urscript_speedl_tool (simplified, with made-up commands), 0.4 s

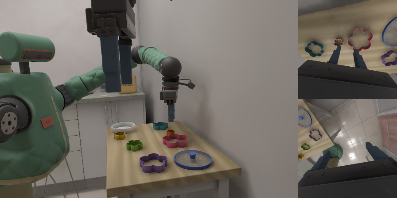R -48 23 335, 0 100 0, -5 0 -100, 110. L 85 222 819, -1 100 0, -20 0 -98, 40. Camera 316, -1 17 99, 100 5 0

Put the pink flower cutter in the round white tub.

right: speedl(in_tool([0.001, 0.000, 0.000, 0.00, 0.00, 0.00]), a=5)
right: rq_move(0)
left: speedl(in_tool([0.052, 0.094, 0.093, 0.01, 0.01, 0.09]), a=5)
left: rq_move(163)
